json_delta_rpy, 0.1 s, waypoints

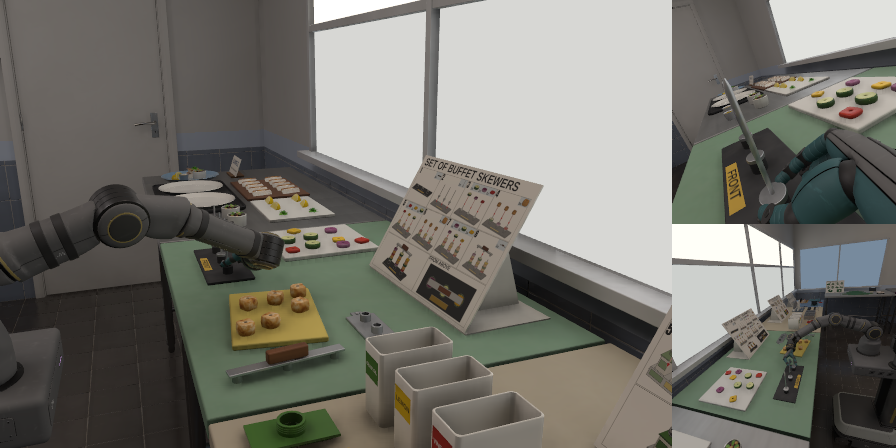R 533 320 38, -63 63 -46, 71 70 -1, 12, tips 12 22 105, 12 56 105, 5 37 53. Base. Camera 322 -1019 473, 33 91 -25, 94 -34 -1

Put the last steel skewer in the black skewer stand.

{"arm": {"position": {"x": 1.1, "y": 0.0, "z": -3.7}, "rotation": {"roll": -0.4, "pitch": -0.4, "yaw": -0.2}, "grip": 0.00, "thumb": {"thumb_x": 0.0, "thumb_y": 3.0, "thumb_z": 0.0}, "index": {"index_x": 0.0, "index_y": -2.1, "index_z": 0.0}, "middle": {"middle_x": 0.0, "middle_y": 0.1, "middle_z": 0.0}}, "base": {"forward": 0.1, "left": -0.3, "turn_left": 0.0}}
